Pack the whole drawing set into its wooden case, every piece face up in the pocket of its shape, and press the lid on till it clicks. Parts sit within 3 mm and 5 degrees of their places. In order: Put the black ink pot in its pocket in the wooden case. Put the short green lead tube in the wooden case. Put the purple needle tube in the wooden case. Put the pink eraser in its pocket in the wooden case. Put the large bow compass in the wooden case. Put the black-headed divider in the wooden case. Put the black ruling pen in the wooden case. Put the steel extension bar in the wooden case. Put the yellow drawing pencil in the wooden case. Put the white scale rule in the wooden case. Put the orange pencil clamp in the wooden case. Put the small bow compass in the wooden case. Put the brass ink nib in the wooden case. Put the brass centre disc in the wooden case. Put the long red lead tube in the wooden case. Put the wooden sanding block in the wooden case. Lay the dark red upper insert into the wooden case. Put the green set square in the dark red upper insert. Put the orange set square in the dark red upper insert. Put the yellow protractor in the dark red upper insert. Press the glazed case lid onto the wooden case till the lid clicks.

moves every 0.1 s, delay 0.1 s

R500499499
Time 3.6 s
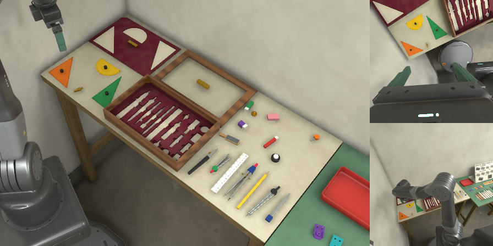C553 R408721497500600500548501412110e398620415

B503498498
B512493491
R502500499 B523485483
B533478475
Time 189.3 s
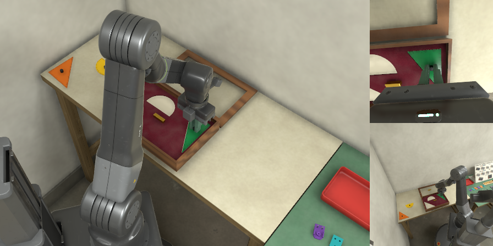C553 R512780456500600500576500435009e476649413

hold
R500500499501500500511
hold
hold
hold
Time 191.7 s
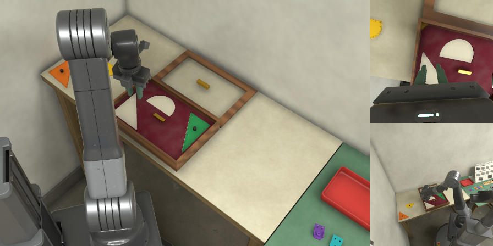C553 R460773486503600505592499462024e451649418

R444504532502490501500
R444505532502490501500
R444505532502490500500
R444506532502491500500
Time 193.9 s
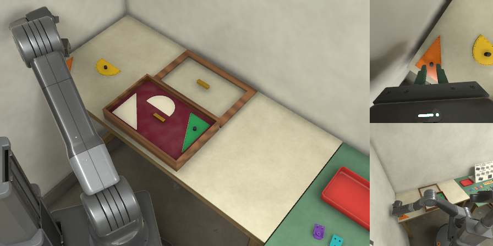C553 R392783526500599512600500502024e416678443

R501505500
R501512501
R501512501
R501508500
R501504499
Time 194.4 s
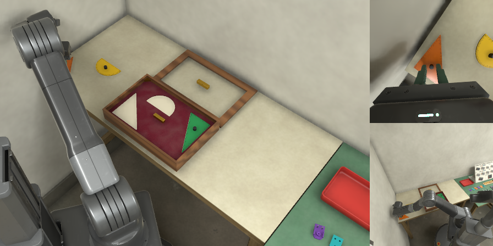C553 R392787527500599512600500501024e416680444

hold
R501499500
R501499500500500500476
hold
hold
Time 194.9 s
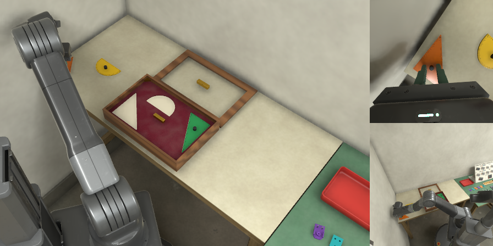C553 R392788527500599512600500501024e416680445

hold
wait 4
R505490496
R511481492
R519477485500499500500
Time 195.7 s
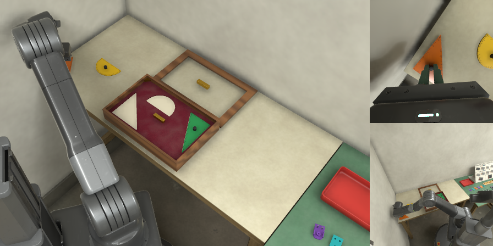C553 R392787526500599512600500501010e416679444

R527479478
R536480472500499499500
R541482468
R544485465500499499500
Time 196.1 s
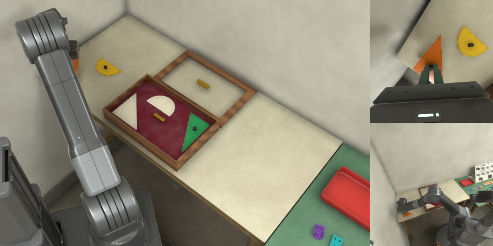C553 R403777517500599512600499503010e424667436

R544488465
R545490465499499499500
R544492465499498498500
R544494465
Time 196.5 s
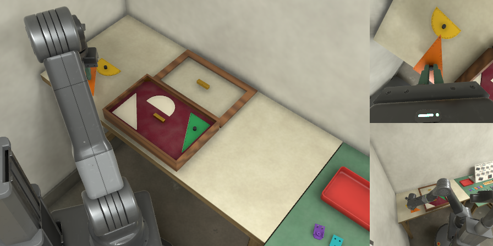C553 R423772502501599512600498504010e435655424

R544496465500499499500
R544498465500499499500
R543500466500499498500
R537502470
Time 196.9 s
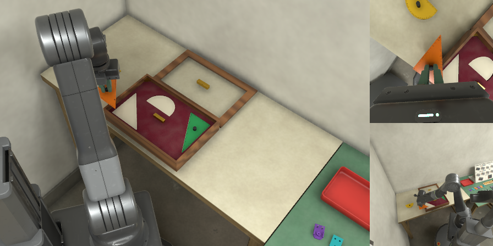C553 R442770486502599512600497507010e445648413

R530505475500499499500
R521508483
R512511490
R506512496
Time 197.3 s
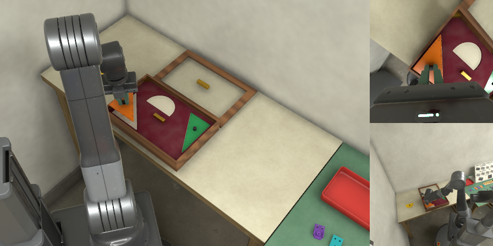C553 R455773476504599513600495508010e450645407

R502510498
R500507499
R500504499
R501502499
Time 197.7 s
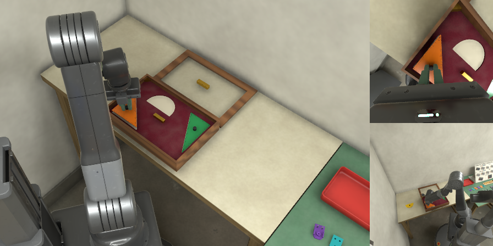C553 R456777475504599513600495508010e450646410

hold
hold
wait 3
R499500500
hold
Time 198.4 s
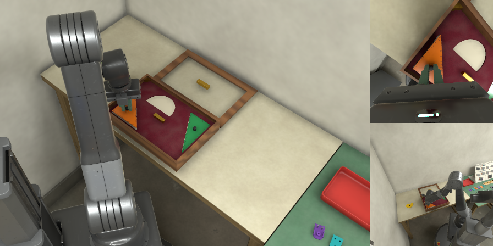C553 R456778475504599513600495508010e449647411

hold
hold
R501501499
R502503499500501500500
R501504499
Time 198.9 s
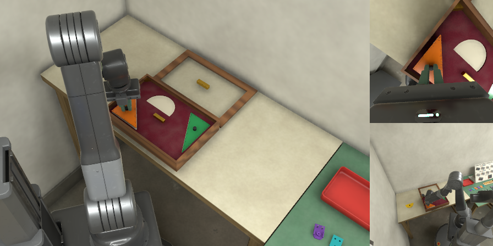C553 R456778475504599513600495508010e449647411

R499503499
R499503499500499503500
R500503499499499505500
R501502499499500504500
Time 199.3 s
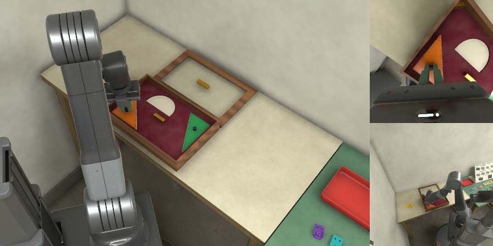C553 R456780475502599512600497508010e449647413

hold
hold
R500500500500500500510
hold
hold
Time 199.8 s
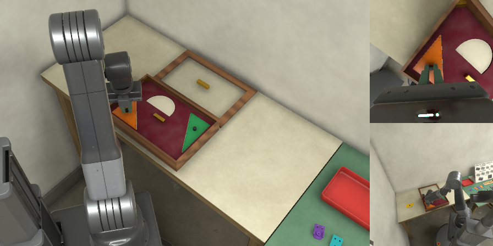C553 R456780475499599512600500508010e450648413

R501500499
hold
hold
hold
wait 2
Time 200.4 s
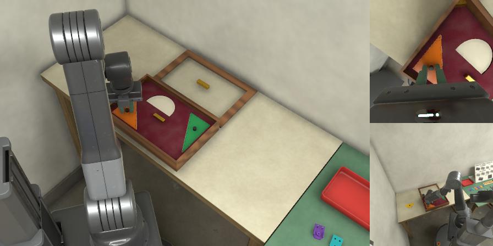C553 R456781475499599512600500508020e450648413

hold
R500493500
R499486501500501500500
R497483507500503500500
R494484516499506500504
R488488527498511500500
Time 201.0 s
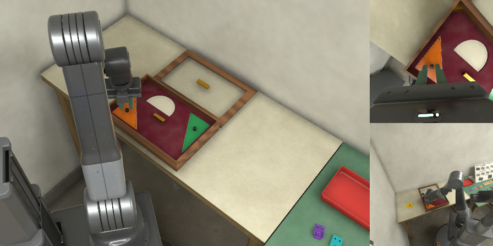C553 R455776476499599512600500506020e450646410

R484494536498515500500
R481500544498518500500
R479503548498519500500
R478506550497520501500
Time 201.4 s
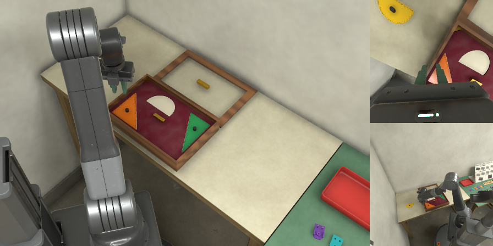C553 R449773492502600508599500484024e447651420

R478507550497520502500
R478509550498520501500
R478510548498520501500
R481511542499517502500
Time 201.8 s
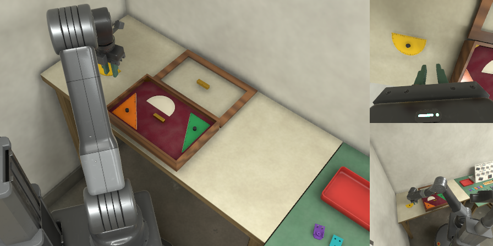C553 R439776515502600503589499455024e440664438

R485510533499514502500
R490508522500509501500
R494508514500505501500
R498505506
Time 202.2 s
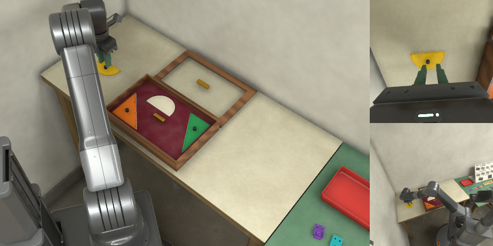C553 R432781530501600500577499437024e436676449

R500503501
R500500499501500500500
hold
R501499499
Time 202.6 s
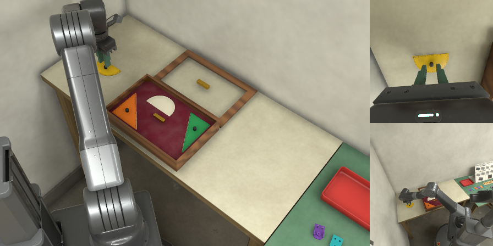C553 R431783532500600500576500435024e436678451

hold
hold
hold
R501506500
R501513500
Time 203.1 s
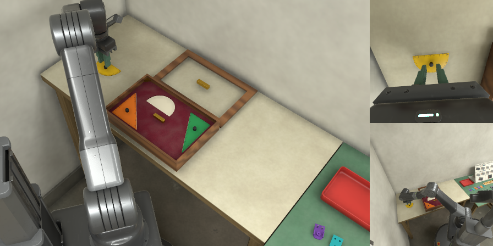C553 R431783532500600500576500435024e436678451

R500513499
R500508499
R501504499
hold
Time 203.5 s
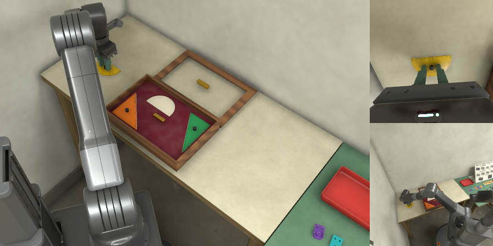C553 R431788532500600500576500435024e435680453

hold
R500499499500501500476
hold
hold
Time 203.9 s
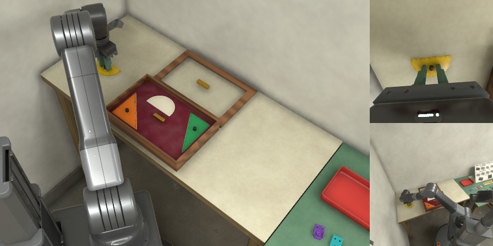C553 R431788532500600500576500435024e435680453

hold
hold
hold
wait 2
R503492498500496500500
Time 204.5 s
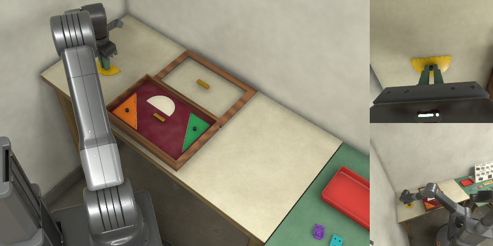C553 R431788532500600500576500435010e435680453

R506485495500491500500
R510481491500485501500
R514480487500478501500
R518481483499470500500
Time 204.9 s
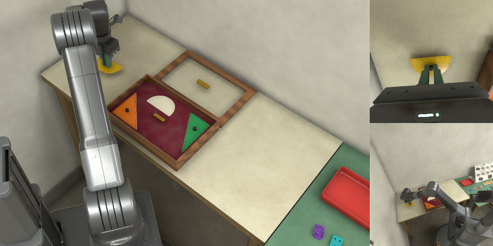C553 R434782529499600500586501449010e437676450

R521483480499465500500
R523486479499463501500
R524488479499462501500
R524490479499462500500
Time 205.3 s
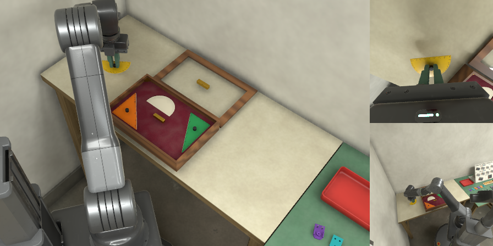C553 R443775520499600499600501500010e443668443

R524491479500462500500
R523492479499462501500
R523493479499462500500
R523495479499462500500
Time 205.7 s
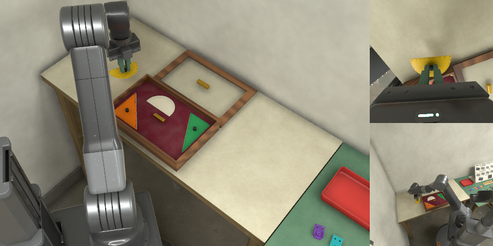C553 R454772511499600498583502556010e448661437

R524496479499462500500
R524497479499461500500
R523498479500461500500
R523499479500462500500
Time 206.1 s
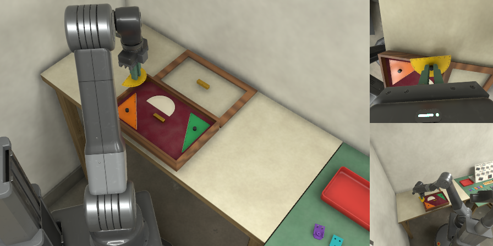C553 R464770502501600497538503593010e453657431

R524500479499462499500
R523501479499462499500
R523502479500462500500
R523504480500462500500
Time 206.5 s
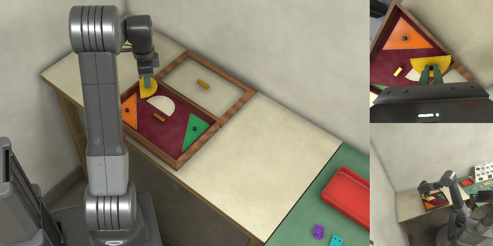C553 R474771493503600498480503598010e457653425

R523506481500463499500
R520507483500468499500
R516507485500474499500
R511507490500482500500
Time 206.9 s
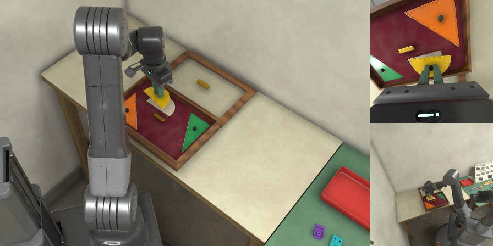C553 R483774485505600500434503575010e460651422

R506507494500489500500
R502507496
R501506498
R500504499500500500500
